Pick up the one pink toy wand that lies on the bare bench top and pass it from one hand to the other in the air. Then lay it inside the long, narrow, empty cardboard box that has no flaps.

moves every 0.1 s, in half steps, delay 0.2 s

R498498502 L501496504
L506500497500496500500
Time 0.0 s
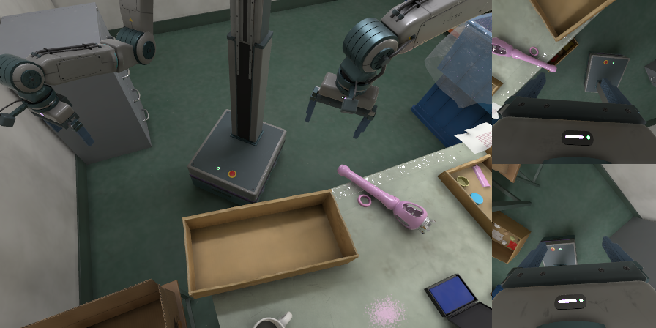C559 R381653362500600500409500542110e417631439 L558626349500600500409500542110e636540384

L510508488500490500489e503516510
L522520472498480500500e506538515
L536534458498470500481e506532513
L551546448498460500500
L562552442498454500487e501504504
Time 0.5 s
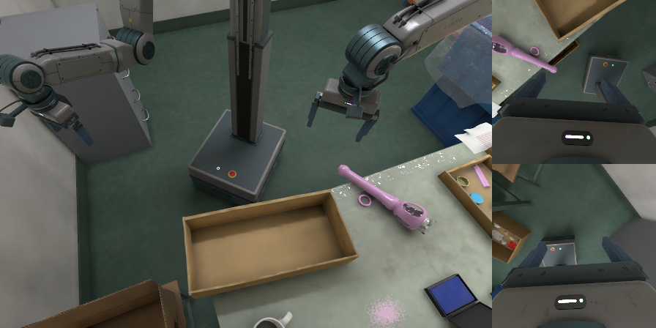C559 R381653362500600500409500542110e416631438 L561629345499600500406500534095e637544385

L571558445498452500500e499488496
L575558448498450500492e503504506
L578560456500450500500e506528515
L582562464500448500494e508550527
L587564471500450498500
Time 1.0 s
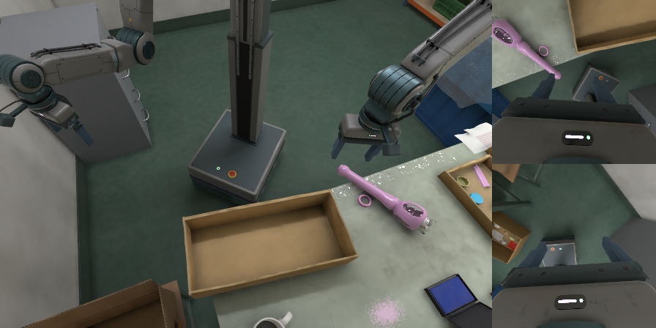C559 R381653362500600500409500542110e416631438 L575641334499600499400499501074e638546387

L590566477497450496500
L593566484499450496500
L596566490499450496500
L599566497499450494500
L602568505499450494500
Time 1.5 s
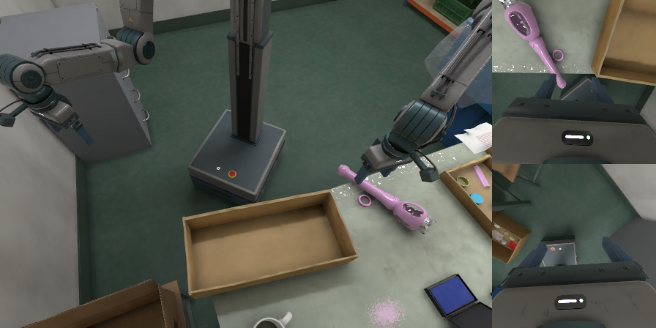C559 R381653362500600500409500542110e416631438 L593655328501600500406500466068e639556393

L599566512499452492500
L593560516499454492500
L575546515499464494500
L555532514499474496500
L532516511
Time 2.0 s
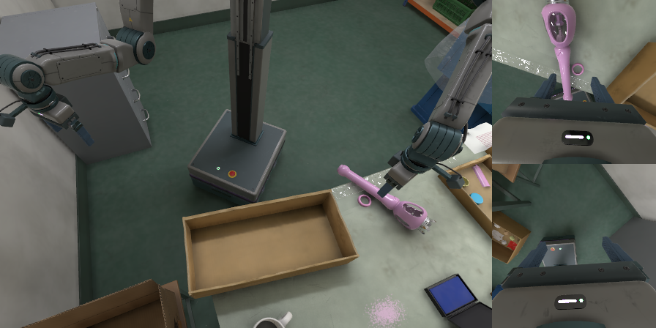C559 R381653362500600500409500542110e416631438 L612669329505600500422504437068e640563398

L515506508500492498500
hold
hold
hold
hold
